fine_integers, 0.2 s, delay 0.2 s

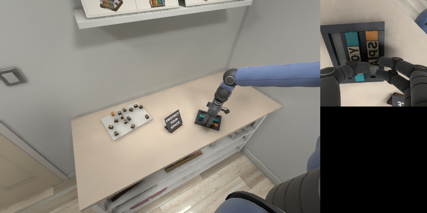R 631 -542 39, 8 10 -99, -66 75 2, 14, tips 0 -20 159, 15 20 161, -15 15 159. Camera 132 -36 804, 67 -23 -70, -32 -95 0
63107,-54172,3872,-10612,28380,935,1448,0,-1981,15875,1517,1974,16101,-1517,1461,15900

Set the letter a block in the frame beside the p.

63084,-54334,3252,-10623,28540,1481,42,0,-1636,15746,1517,1376,15804,-1517,1508,15910
